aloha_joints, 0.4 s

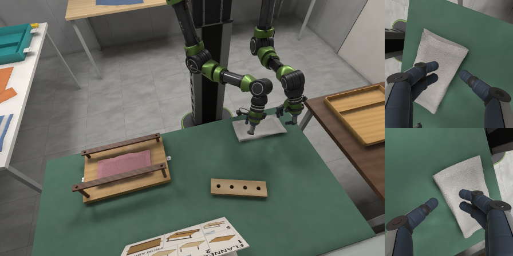R joints -34 14 86 154 84 53, 501 19 912, -17 2 -99, -92 37 16, 34, tips 0 -27 145, 12 25 146, -12 25 147. L joints -5 2 102 -13 -76 -162, 502 206 912, -18 2 -98, 96 24 -17, 34, tips 0 26 146, 12 -25 147, -12 -25 147. Torso joints 732. Base. Camera 1054 -383 1773, -58 12 -80, 26 97 -4
[-0.091, 0.036, 1.774, -0.221, -1.321, -2.825, 0.27, 0.000, 0.026, 0.146, 0.012, -0.025, 0.147, -0.012, -0.025, 0.147, -0.589, 0.247, 1.507, 2.681, 1.473, 0.930, 0.27, 0.000, -0.027, 0.145, 0.012, 0.025, 0.146, -0.012, 0.025, 0.147, 0.732, 0.000, 0.000, 0.000]

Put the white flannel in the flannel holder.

[-0.084, 0.046, 1.666, -0.224, -1.222, -2.809, 0.27, 0.000, 0.027, 0.146, 0.012, -0.025, 0.147, -0.012, -0.026, 0.147, -0.590, 0.251, 1.406, 2.672, 1.388, 0.979, 0.28, 0.000, -0.027, 0.145, 0.012, 0.026, 0.147, -0.012, 0.025, 0.147, 0.732, 0.000, 0.000, 0.000]
